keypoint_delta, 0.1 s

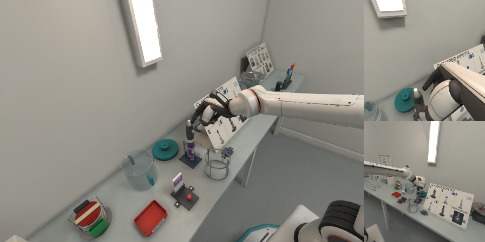R 15 462 571, -64 77 -1, -1 0 100, 28, tips 22 32 176, 22 102 178, 9 62 104, -14 57 93, -31 55 84. Base. Camera 702, -5 60 79, 100 9 0

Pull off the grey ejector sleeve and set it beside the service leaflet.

R487522498500499495500499504t499498501i499502501m500500500r500500500l501500501
